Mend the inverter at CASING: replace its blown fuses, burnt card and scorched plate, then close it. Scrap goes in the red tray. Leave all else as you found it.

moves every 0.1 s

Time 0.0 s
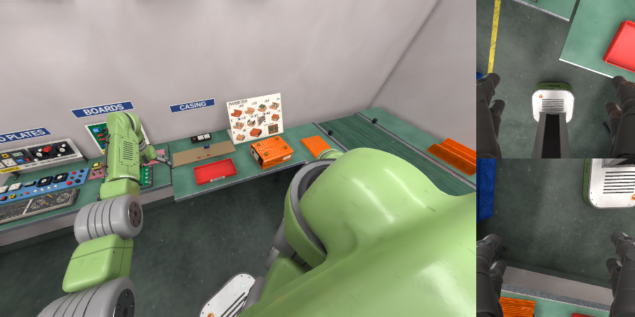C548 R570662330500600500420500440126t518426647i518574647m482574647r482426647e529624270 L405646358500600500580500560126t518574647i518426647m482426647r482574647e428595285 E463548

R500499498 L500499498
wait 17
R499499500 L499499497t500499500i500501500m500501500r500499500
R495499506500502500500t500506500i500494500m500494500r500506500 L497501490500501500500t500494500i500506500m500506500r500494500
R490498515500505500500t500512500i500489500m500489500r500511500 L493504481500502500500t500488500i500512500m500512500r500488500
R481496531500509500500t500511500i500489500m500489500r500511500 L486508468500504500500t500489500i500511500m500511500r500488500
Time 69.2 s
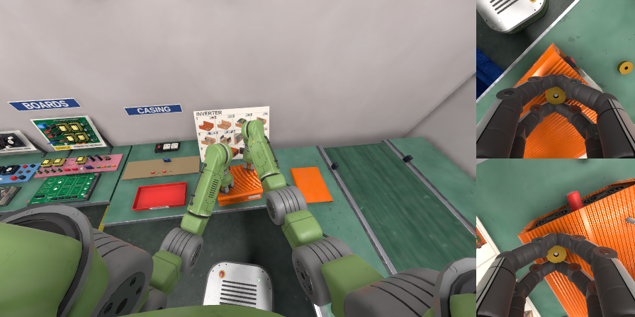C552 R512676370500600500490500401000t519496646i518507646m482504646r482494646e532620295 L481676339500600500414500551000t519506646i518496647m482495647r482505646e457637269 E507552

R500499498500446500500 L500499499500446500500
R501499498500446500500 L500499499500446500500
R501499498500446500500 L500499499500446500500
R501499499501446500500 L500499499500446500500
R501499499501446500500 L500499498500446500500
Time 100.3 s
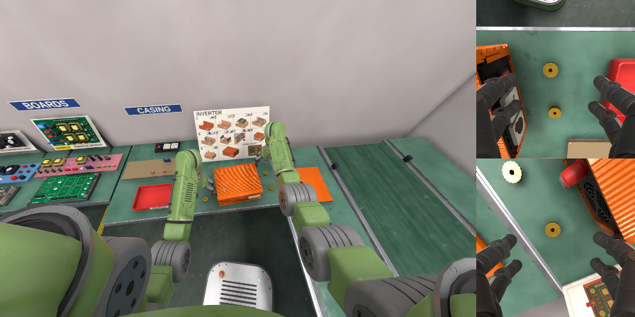C552 R538683378500600500408500539091t518446647i518553647m482553647r482447647e543623301 L453683339500600500400500497090t518553647i518447647m482447647r482552647e450636262 E507552

R500479499500518500500 L501481499500530500500
R500480498500518500500 L501482499500530500500
R500482496500517500500 L501483500500530500500
R499485495500517500500 L501485501500530501500
R499487494500518500500 L502487502500530501500
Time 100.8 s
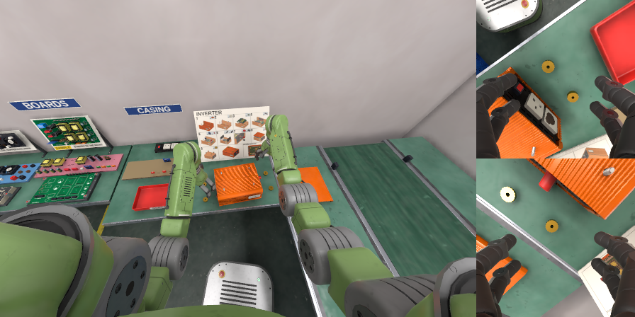C552 R537674377500600501426500568092t518446647i518554647m482554647r482446647e543622300 L454674339500600500414500551092t518554647i518446647m482446647r482553647e450629263 E507552

R498488492500518500500 L504489503500530500500
R497490489499517500500 L507490505500530500500
R496493487499517500500 L509493508500530500500
R496497484500518500500 L510498511500530500500
R495500482500518500500 L511502512500528500500
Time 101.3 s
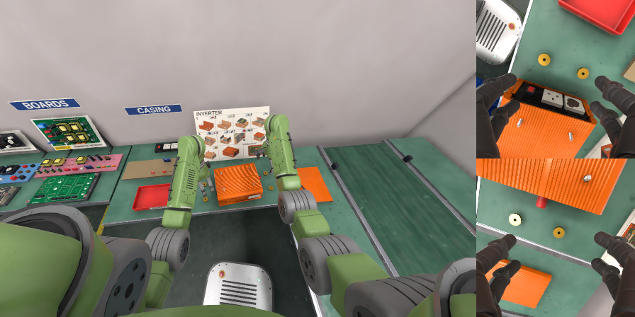C552 R535671370500600500453500589092t518446647i518554647m482554647r482446647e542625296 L458671344500600499455500589092t518554647i518446647m482446647r482553647e451624268 E507552

R494502480500517500500 L511504510501525500500
R494504479500517500500 L508503508501519499500
R494504479500518500500 L505502505500513499500
R495503484499514501500 L503501502500507500500
R498501492
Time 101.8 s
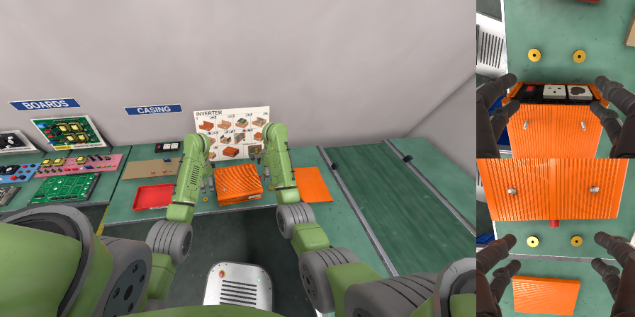C552 R532672361500600500481500598092t518446647i518554647m482554647r482446647e541632288 L461673347500600499481501598092t518554647i518446647m482446647r482554647e452623272 E507552

L500499499501500500500
hold
hold
R500509499 L501508499e500500500
R499517499 L501517499
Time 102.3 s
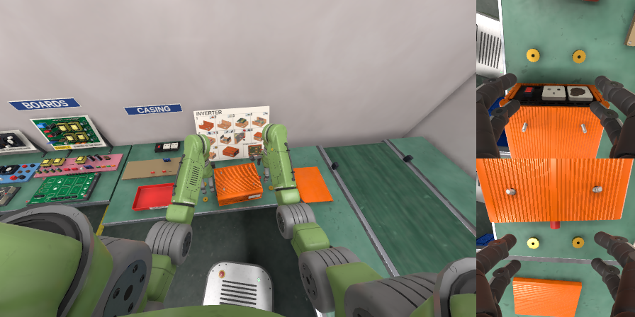C552 R532675361500600500480500598092t518446647i518554647m482554647r482446647e541632288 L461675347500600500481500598092t518554647i518446647m482446647r482554647e452623271 E507552

R498517499 L502517499
R497512499501500500500 L504512500
R496507498 L505507500
R495502497 L505502500
R495499497 L506500500
